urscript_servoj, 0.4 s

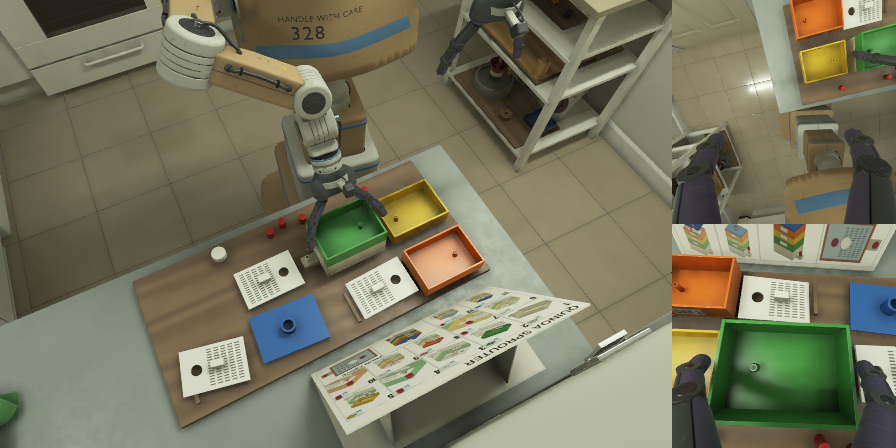R joints 112 8 -120 102 -55 -17 -99, 491 -90 92, 52 11 -85, 20 -98 0, 126, tips 0 -85 140, 0 85 141. L joints 158 11 -130 91 -73 64 -116, 356 202 352, 0 0 -100, 0 -100 0, 126, tips 0 75 146, 0 -74 147. Torso joints 507. Base. Camera 960 -238 988, -47 13 -87, 27 96 -1
servoj([1.9522, 0.1371, -2.0922, 1.7746, -0.9528, -0.2915, -1.7325]) # right
rq_move(0) # right
set_thumb([0.000, -0.085, 0.140]) # right
set_index([0.000, 0.085, 0.141]) # right
servoj([2.7580, 0.2005, -2.2755, 1.5842, -1.2745, 1.1188, -2.0177]) # left
rq_move(0) # left
set_thumb([0.000, 0.075, 0.146]) # left
set_index([0.000, -0.074, 0.147]) # left
set_torso([0.507])
set_base([0.000, 0.000, 0.0000])

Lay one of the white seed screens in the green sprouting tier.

servoj([2.0071, 0.1484, -2.0581, 1.7910, -0.9880, -0.2392, -1.7201]) # right
set_index([0.000, 0.084, 0.141]) # right
set_base([0.000, 0.000, 0.0001])
